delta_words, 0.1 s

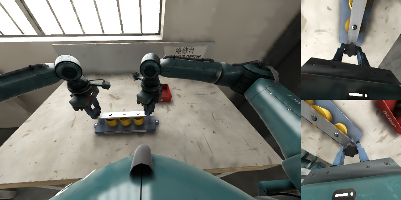R -2 352 294, -2 100 -1, 55 2 84, 37. L -242 351 280, 1 100 0, 0 0 -100, 37. Base. Head -3 45. Camera 460, 0 70 71, 100 0 0

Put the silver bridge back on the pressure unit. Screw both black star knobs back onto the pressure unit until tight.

R right 1 away 1 tipnear 1 cw 22 close 10 L cw 21 close 10 B500500500
